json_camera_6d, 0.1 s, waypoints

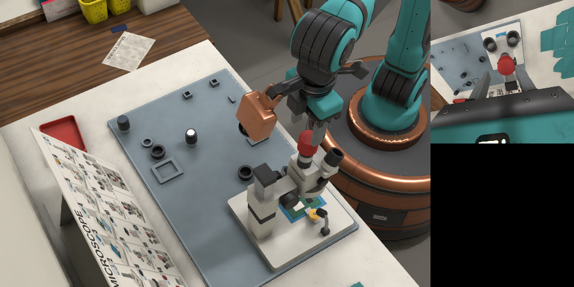R 174 -30 1090, 2 59 80, 50 69 -52, 54. Camera 1183, -2 -59 -80
{"arm": {"position": [0.174, -0.030, 1.090], "rotation": [0.867, -0.409, 0.286, 0.498, 0.693, -0.521], "gripper": 0.054}}

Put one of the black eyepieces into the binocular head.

{"arm": {"position": [0.149, -0.049, 1.091], "rotation": [0.871, -0.400, 0.285, 0.491, 0.697, -0.522], "gripper": 0.055}}
